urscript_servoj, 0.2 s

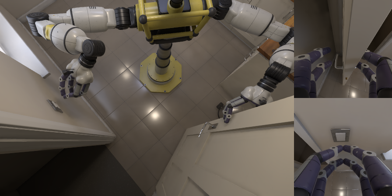R joints 153 75 -120 130 -112 115 1, 545 -700 1242, 45 -64 -62, -82 -57 0, 0, tips 29 -11 234, 29 11 234, -29 11 235, -29 -11 234. L joints 93 55 -67 108 -97 58 -72, 833 247 1221, 66 -52 -53, -62 -78 0, 90, tips 29 58 234, 29 -58 234, -29 -58 234, -29 58 235. Torso joints 560. Camera 870 -263 2232, -24 2 -97, 12 99 -1
servoj([2.6784, 1.3029, -2.0995, 2.2771, -1.9542, 1.9991, 0.0205]) # right
rq_move(255) # right
set_thumb([0.029, -0.011, 0.234]) # right
set_index([0.029, 0.011, 0.234]) # right
set_middle([-0.029, 0.011, 0.235]) # right
set_ring([-0.029, -0.011, 0.234]) # right
servoj([1.6167, 0.9666, -1.1624, 1.8931, -1.6922, 1.0168, -1.2484]) # left
rq_move(141) # left
set_thumb([0.029, 0.058, 0.234]) # left
set_index([0.029, -0.058, 0.234]) # left
set_middle([-0.029, -0.058, 0.234]) # left
set_ring([-0.029, 0.058, 0.235]) # left
set_torso([0.560])

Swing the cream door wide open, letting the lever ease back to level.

servoj([2.6784, 1.2998, -2.0992, 2.2751, -1.9528, 2.0009, 0.0214]) # right
rq_move(254) # right
set_thumb([0.029, -0.007, 0.233]) # right
set_index([0.029, 0.008, 0.233]) # right
set_middle([-0.029, 0.006, 0.233]) # right
set_ring([-0.029, -0.008, 0.232]) # right
servoj([1.6103, 0.9805, -1.1665, 1.7782, -1.5862, 0.9894, -1.4296]) # left
set_index([0.029, -0.057, 0.234]) # left
set_middle([-0.029, -0.057, 0.234]) # left
set_ring([-0.029, 0.056, 0.235]) # left
set_torso([0.559])
